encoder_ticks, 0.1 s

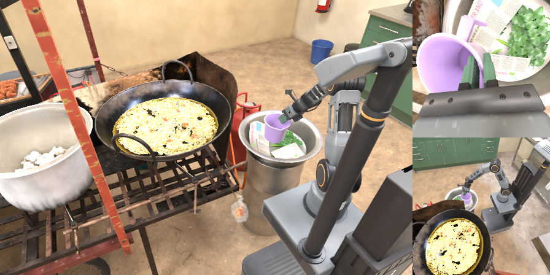R joints 28 27 111 54 37 100, 525 -143 235, 47 30 -83, 22 -95 -21, 11. Torso joints 441. Camera -340 658 1064, 70 -31 -64, -41 -91 -1
2364,2350,3312,2659,2465,3185,11,441

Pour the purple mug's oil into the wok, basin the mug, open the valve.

2376,2426,3286,2715,2409,3144,1,441
